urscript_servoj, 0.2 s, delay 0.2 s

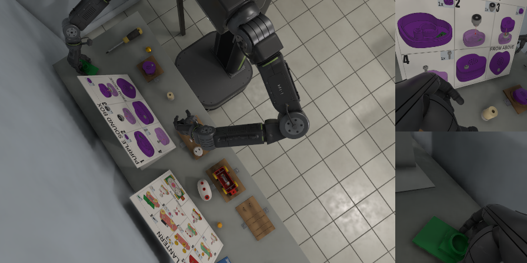R joints 43 23 -36 39 75 -47 -36, 624 -226 774, -11 22 -97, 90 43 0, 33, tips 13 7 104, 13 70 105, 5 37 63, -9 34 55, -18 33 50. L joints 3 75 -26 113 103 -46 28, 383 244 927, -38 -69 -61, -90 13 41, 23, tips 13 -15 104, 13 -65 105, 5 -36 62, -8 -34 55, -18 -33 50. Torso joints 782. Base. Camera 430 413 2058, -5 -7 -100, -82 57 1
servoj([0.7493, 0.3961, -0.6350, 0.6868, 1.3113, -0.8231, -0.6198]) # right
rq_move(150) # right
set_thumb([0.013, 0.007, 0.104]) # right
set_index([0.013, 0.070, 0.105]) # right
set_middle([0.005, 0.037, 0.063]) # right
set_ring([-0.009, 0.034, 0.055]) # right
set_little([-0.018, 0.033, 0.050]) # right
servoj([0.0525, 1.3078, -0.4580, 1.9715, 1.7940, -0.8052, 0.4925]) # left
rq_move(181) # left
set_thumb([0.013, -0.015, 0.104]) # left
set_index([0.013, -0.065, 0.105]) # left
set_middle([0.005, -0.036, 0.062]) # left
set_ring([-0.008, -0.034, 0.055]) # left
set_little([-0.018, -0.033, 0.050]) # left
set_torso([0.782])
set_base([0.000, 0.000, 0.0000])

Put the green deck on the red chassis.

rq_move(209) # right
set_thumb([0.014, 0.033, 0.100]) # right
set_index([0.015, 0.044, 0.100]) # right
set_middle([0.005, 0.037, 0.059]) # right
set_ring([-0.009, 0.034, 0.052]) # right
set_little([-0.017, 0.033, 0.048]) # right
rq_move(182) # left
set_little([-0.017, -0.033, 0.050]) # left
